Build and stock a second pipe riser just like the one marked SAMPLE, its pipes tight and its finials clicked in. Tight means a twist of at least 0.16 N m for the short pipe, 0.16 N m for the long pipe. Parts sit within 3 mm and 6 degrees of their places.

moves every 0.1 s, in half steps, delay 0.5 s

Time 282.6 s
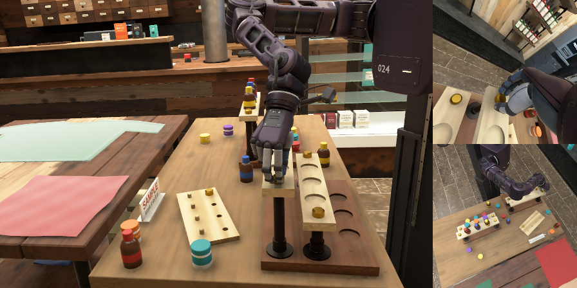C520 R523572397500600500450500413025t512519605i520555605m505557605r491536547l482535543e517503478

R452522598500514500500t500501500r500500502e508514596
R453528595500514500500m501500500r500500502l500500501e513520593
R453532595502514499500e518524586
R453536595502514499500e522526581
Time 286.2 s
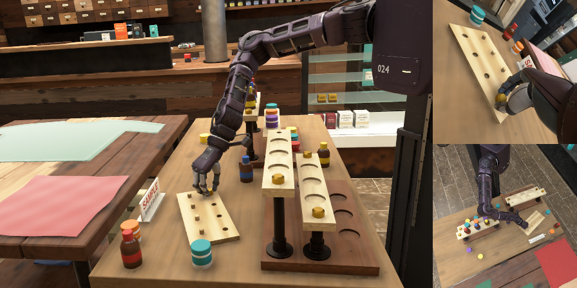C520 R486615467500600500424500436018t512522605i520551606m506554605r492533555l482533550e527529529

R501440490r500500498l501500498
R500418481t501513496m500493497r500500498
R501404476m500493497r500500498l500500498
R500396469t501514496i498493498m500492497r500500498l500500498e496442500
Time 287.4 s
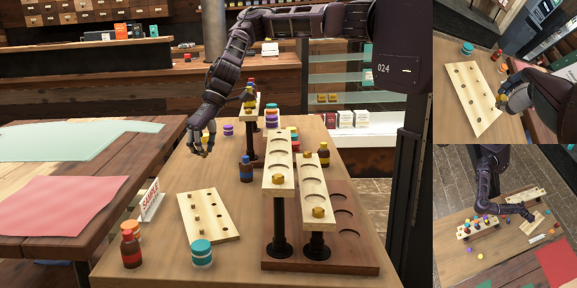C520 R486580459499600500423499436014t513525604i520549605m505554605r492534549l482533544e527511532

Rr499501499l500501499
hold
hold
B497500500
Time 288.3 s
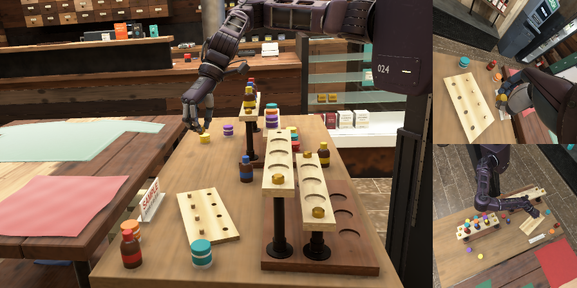C520 R485565454499600500424499435014t513525604i520549605m505554605r491536547l482535543e527502530

B441508499
B443507499
B448507499
B457506499
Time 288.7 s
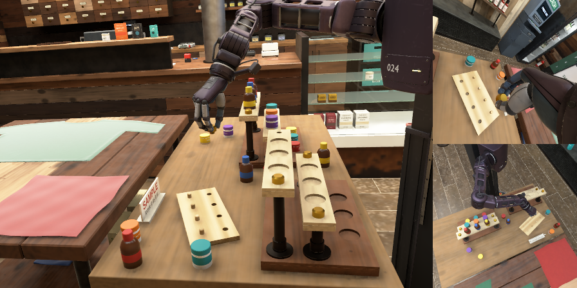C520 R495565457500600500424500435014t513525604i520549605m505554605r491536547l482535543e538502533

B467505499
B480503500
hold
hold
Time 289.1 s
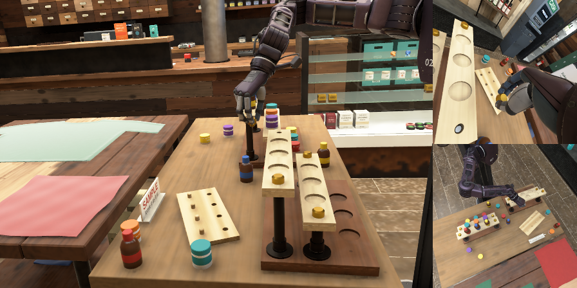C520 R520565464499600500424499435014t513525604i520549605m505554605r491536547l482535543e562502540

hold
hold
R506496499500500500500
hold
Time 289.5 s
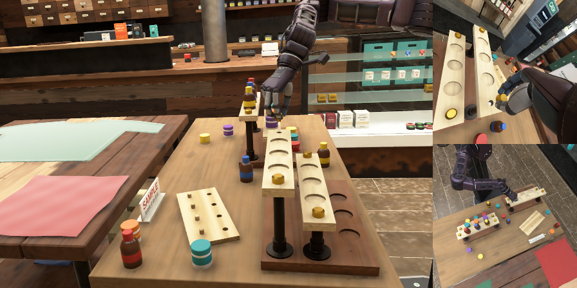C520 R536564469499600500423499436014t513525604i520549605m505554605r491536547l482535543e577502544

hold
R502500499
hold
hold
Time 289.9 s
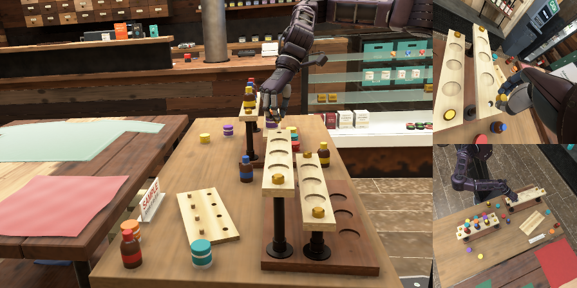C520 R534565468500600500424500436014t513525604i520549605m505554605r491536547l482535543e577502544

R504510500
R506522499
R506526499
R503522498497500499500
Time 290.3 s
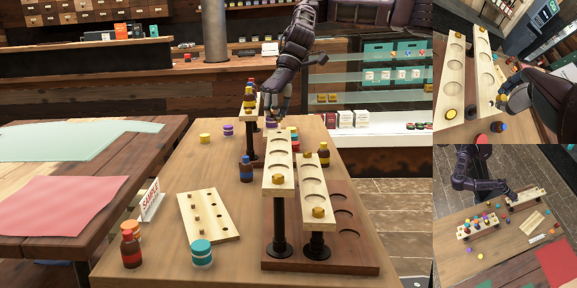C520 R535565468500600500424500436014t513525604i520549605m505554605r491536547l482535543e577502544

R503512498
R502502499500500500500
hold
R503500498
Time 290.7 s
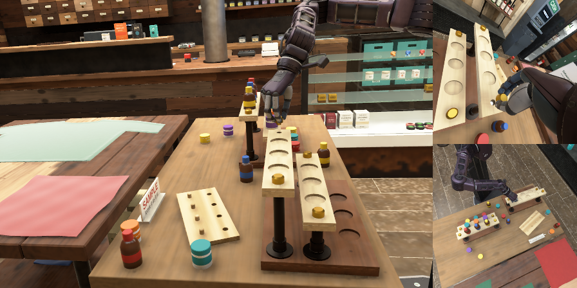C520 R535568468500600500424500436014t513525604i520549605m505554605r491536547l482535543e577503544

hold
hold
R502500499
R502502499
R502506499498500501500
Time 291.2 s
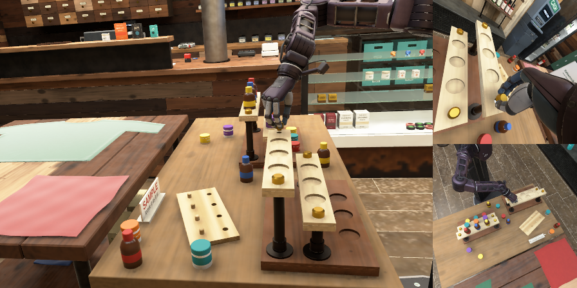C520 R535571468500600499424500435014t513525604i520549605m505554605r491536547l482535543e576505544

R502508499
R502508499
R502506499
R502508499
R502508499
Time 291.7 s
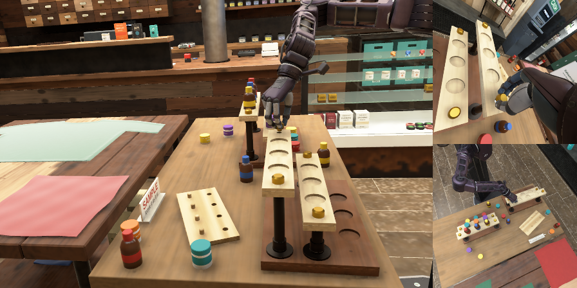C520 R536571468500600499424500435014t513525604i520549605m505554605r491536547l482535543e576505544

R502508499t501516495m499490495
R502510499
hold
R502498499
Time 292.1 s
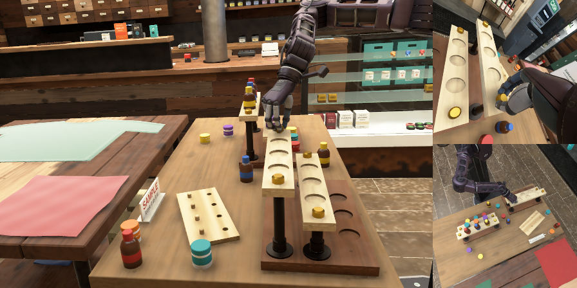C520 R535573468500600498424499435014t513525604i520549605m505554605r491536547l482535543e576506544

hold
hold
R502500499
hold
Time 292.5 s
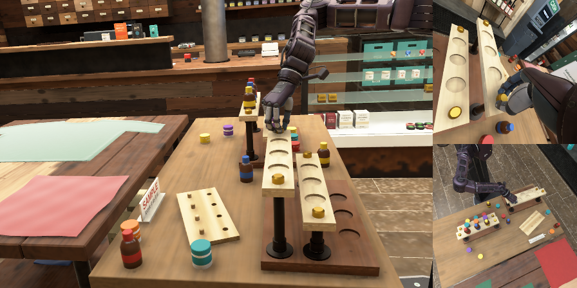C520 R535574468500600498424498435014t512524604i520549605m505553604r491536547l482535543e576507543

hold
R502502499t501512497i499495499m500493498
Rt500504499i500498499m500498499
Rt500499500i500501500m500501500
R502496499t500497500i500503500m500503500
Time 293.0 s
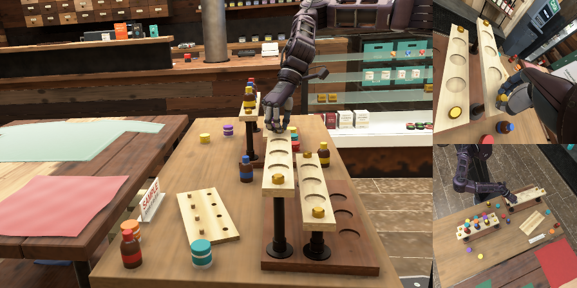C520 R535574468500600498424499435015t512524604i520549605m505554604r491536547l482535543e576507543

R502476499t500495500i500507500m500505500
R501454502t500482500i500520500m500520500r500500501l500499501
R502440511500494500500t501480500i499526499m500521500r500498505l500498504
R500440523502488499500i500520500m501516501r500499504l500499503
R497458544502478499500t500493500r501498504l501499505
R495484560500470500500t500498500i500502500r500499504
R492508571500466500500r500499504l501500503
R493524572501464502500r500500503
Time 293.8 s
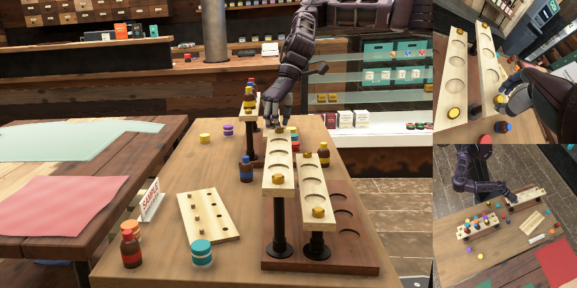C520 R535569468500600498424499436029t512518604i520557605m505561605r491536547l482535543e577505544

R495546564503468501500l500500501
R497564552503472501500l500500501
R496584535503480501500e497528499
R498600523500488500500e488528489
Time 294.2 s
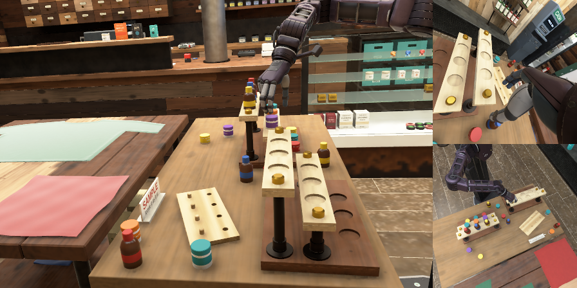C520 R535561475500600499431499427062t513502604i520577605m505577606r492534552l482533547e582503552

R499610510500494500500
R500608504
R503598501
R502584499501500502500
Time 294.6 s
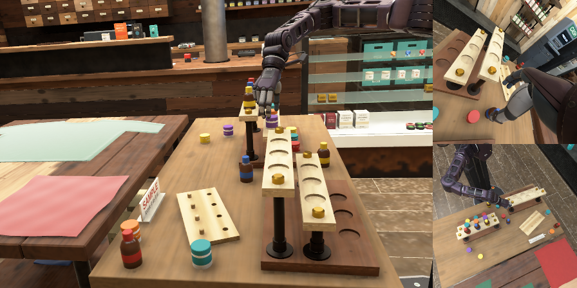C520 R533570491500600499452500412062t513502604i520576605m506577606r492534555l482533549e587509558

R503566498
R502548499
R502526499
hold
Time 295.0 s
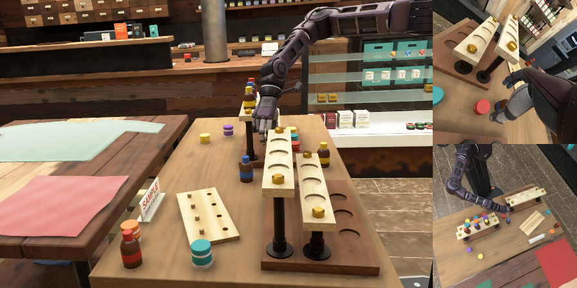C520 R532592494501600500457500410062t513502604i520576605m506577606r492534555l482533550e583516554

hold
R503498498
hold
hold
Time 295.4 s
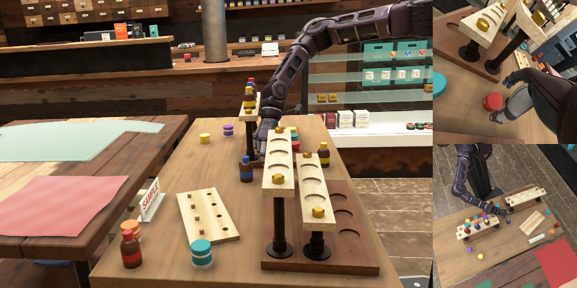C520 R532606494501600500458500409062t513502604i520576605m506577606r492534555l482533550e581524550

R502512496t500505500i500495500m500495499
R502524496501498502500
R502528496t500505500i500495500m500495500
R502522499t500505500i500495500m500495500
R502512499t500505500i500495500m500495500
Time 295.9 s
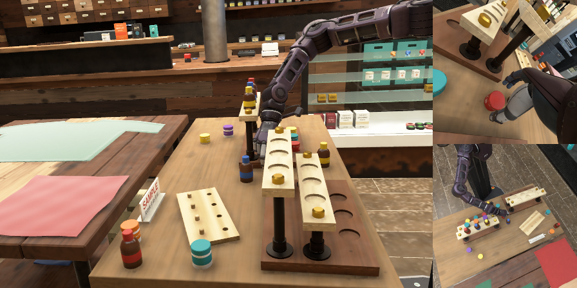C520 R532608494500600500457500410062t513502604i520576605m506577606r492534555l482533550e581525550

Ri500495500m500495500
Rt500504500i500495500m500495500
Rt500504500i500495500m500495500
Rt500504500i500495500m500495500
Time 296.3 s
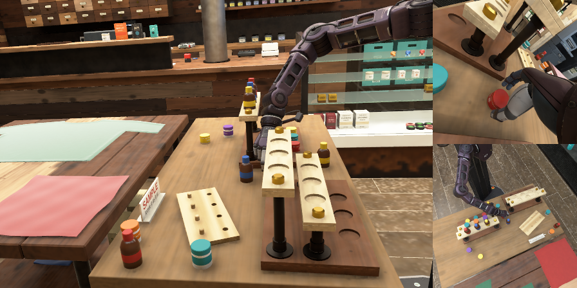C520 R532612494500600500458500409053t513506604i520572605m506572605r492534555l482533550e581528549

Rt500504500i500495500m500495500
Rt500499500i500495500m499500500
Rt500501500i501500500m500499500
Rt500508499i500498499m500497499r500500499
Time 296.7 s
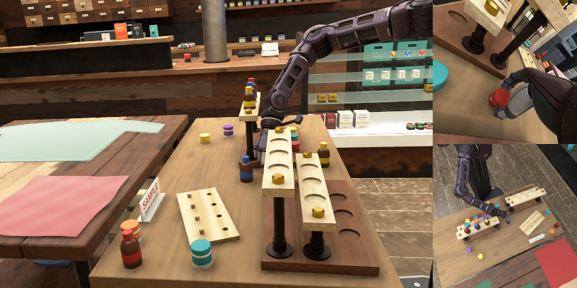C520 R532614494500600500458500409041t513512604i520565605m505565605r492534555l482533550e581529548

Rt501517497i499495499m500493498r500500498l500500498
Rt501520496i499492498m500491497l501500498
R502484499t501518496r500500497e499486503
R502460499t501518496i499490498m500489497l501500498e502470511
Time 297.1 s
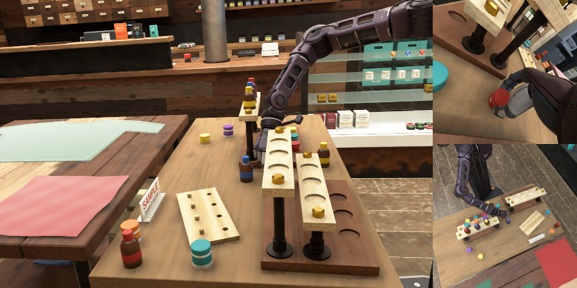C520 R532614494500600500458500409037t513512605i520561605m505563605r492534555l482533550e581529548

R501434497r500500498e502456515
R503418498r500500498l500500498
R503402498r500500498l500500498
R503392498
R509386495500498500500t502519496m499490497r500500498l500500498
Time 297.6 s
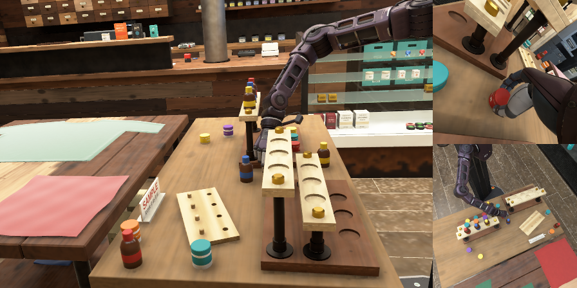C520 R532613494500600500458500409034t513515604i520561605m505562605r492534553l482533548e581528549

R518390491500496500500e526462526
R534400483501492497500e524468523
R553414472501488497500e522476520
R572440460500482500500r500501499l500501499e520486518
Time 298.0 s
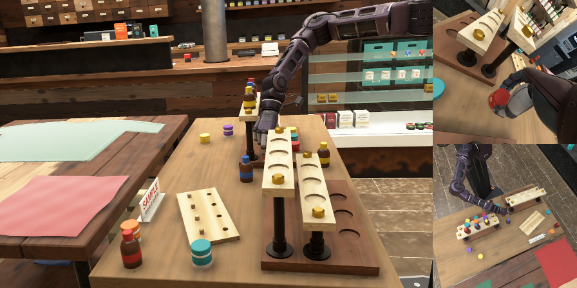C520 R532597494499600500458500409034t513515604i520560605m506562605r492533551l482533546e582518553

R586472449500478500500e509494506
R590500437500474500500e493498493
R588520429500472500500e479496478
R580534424499470498500t501519496r499501499l500501499
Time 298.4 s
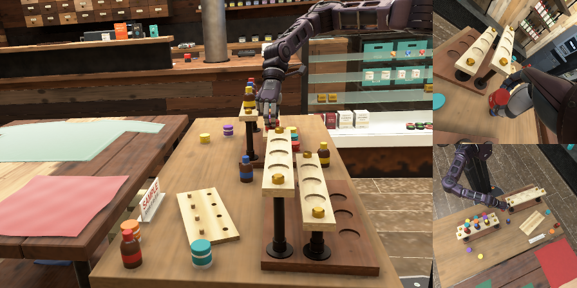C520 R536574492499600500461500408034t513515604i520560605m505562605r492533549l482533544e588510559

R573542420501470497500
R563544412500468500500
R553544406500468500500
R540542402500468500500
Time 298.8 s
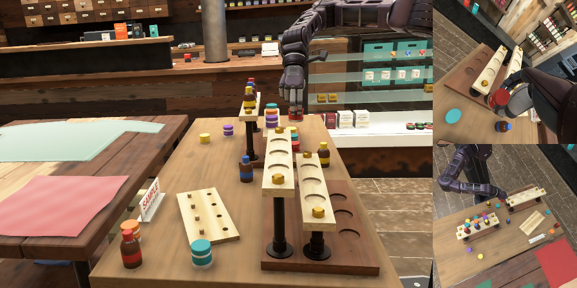C520 R552567483499600500474500403034t513515604i520560605m505562605r492534548l482534543e589508560

R526542397498470501500
R512544394498470501500e452522384
R500546394498470501500
R490546396498472501500
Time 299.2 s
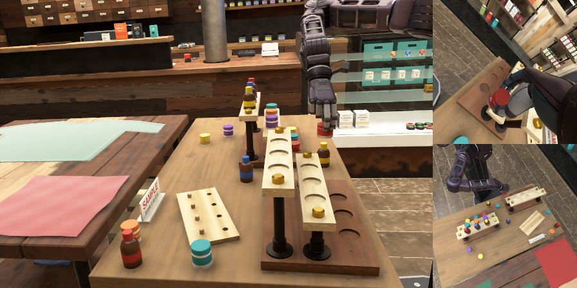C520 R567575466499600501496501400034t513515604i520560605m505562605r491535547l482535542e580507550

R481546397498472501500
R471546400498474501500
R466546403498476501500
R465544413498480501500
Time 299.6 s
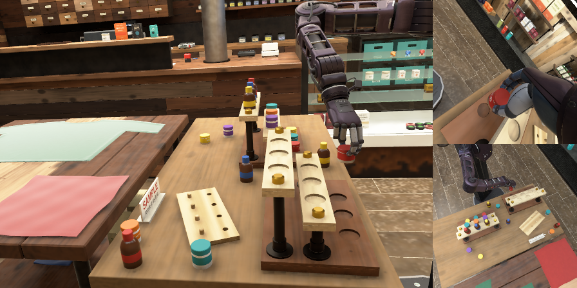C520 R573584446499600501518501402034t513515604i520560605m505562605r491535547l482535542e568511527

R466540427498484501500
R475536448498488501500
R487532471
R493524488499498503500t500519496r500501500
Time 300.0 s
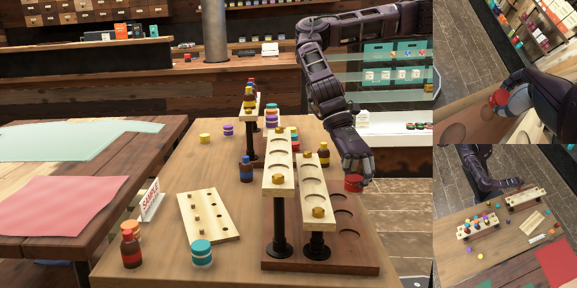C520 R569594425499600500538501407034t513515604i520560605m505562605r491535547l482535542e565523505

hold
hold
hold
R502500499
